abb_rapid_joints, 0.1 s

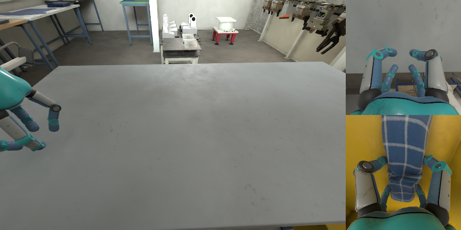R joints 17 88 -95 114 22 -28 -66, 104 -493 772, 1 -1 -100, -78 62 -1, 85, tips 0 -49 123, 49 0 123, 0 49 123, -51 0 123. L joints 73 73 -99 139 -112 65 47, 277 273 969, -1 0 -100, 78 -62 -1, 40, tips 0 27 123, 27 0 123, 0 -27 123, -26 0 123. Torso joints 571. Base. Head 6 45. Camera 157 9 1168, 70 7 -71, 10 -99 0
T_ROB_R: MoveAbsJ [16.5,87.9,-95.2,114.0,21.6,-27.7,-66.0], vmax, fine, tool0;
T_ROB_R: g_MoveTo 84.7;
T_ROB_R: Set_thumb [0.0,-49.1,123.2];
T_ROB_R: Set_index [49.3,0.0,123.1];
T_ROB_R: Set_middle [0.0,48.9,123.1];
T_ROB_R: Set_ring [-50.8,0.0,123.3];
T_ROB_L: MoveAbsJ [73.4,72.6,-99.4,138.8,-112.2,65.3,47.0], vmax, fine, tool0;
T_ROB_L: g_MoveTo 39.8;
T_ROB_L: Set_thumb [0.0,26.5,122.8];
T_ROB_L: Set_index [27.1,0.0,122.8];
T_ROB_L: Set_middle [0.0,-26.7,122.9];
T_ROB_L: Set_ring [-26.3,0.0,122.6];
Set_torso [571.2];
Set_base [0.0,0.0,0.0];
Set_head [6.0,44.9];

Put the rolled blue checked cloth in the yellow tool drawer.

T_ROB_R: MoveAbsJ [17.8,91.6,-95.7,118.1,23.2,-28.5,-67.2], vmax, fine, tool0;
T_ROB_R: g_MoveTo 62.8;
T_ROB_R: Set_thumb [0.0,-38.1,122.2];
T_ROB_R: Set_index [35.3,0.0,122.1];
T_ROB_R: Set_middle [0.0,33.9,122.1];
T_ROB_R: Set_ring [-34.8,0.0,122.3];
T_ROB_L: g_MoveTo 39.9;
T_ROB_L: Set_index [28.1,0.0,123.1];
T_ROB_L: Set_middle [0.0,-27.3,122.9];
T_ROB_L: Set_ring [-26.2,0.0,122.7];
